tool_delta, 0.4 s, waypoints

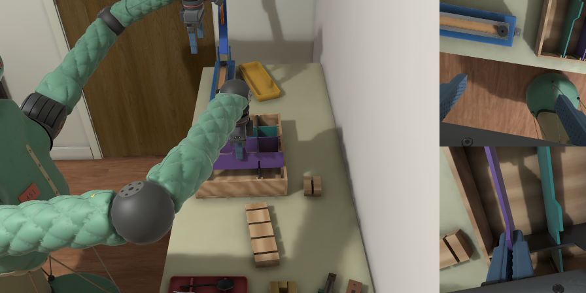R -8 855 1053, 0 100 1, 4 -1 100, 3. L -128 658 1427, 0 100 0, -14 0 -99, 110. Camera 977, -5 61 79, 100 8 0

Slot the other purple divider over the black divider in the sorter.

R500501511500500500497 L500500500
